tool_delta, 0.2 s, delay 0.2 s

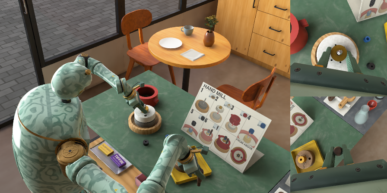R 226 1044 869, 55 83 4, 9 -1 -100, 21. L -3 1160 1430, 58 81 9, 15 1 -99, 42. Base. Camera 2034, 0 60 80, 100 0 0

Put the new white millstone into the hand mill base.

R500501500500500500479 L497501501501500501490 B500500500
